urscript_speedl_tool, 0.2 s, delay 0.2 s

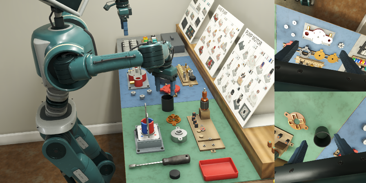R 72 739 1461, 0 100 0, -76 0 66, 72. L -109 543 1815, 0 100 0, -16 0 99, 110. Base. Camera 845, -3 45 89, 100 8 0

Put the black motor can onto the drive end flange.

speedl(in_tool([-0.007, 0.001, 0.023, 0.00, 0.00, 0.00]), a=5) # right
rq_move(88) # right
speedl(in_tool([0.000, 0.000, 0.000, 0.00, 0.00, 0.00]), a=5) # left
rq_move(0) # left
set_base([0.000, 0.000, 0.00])
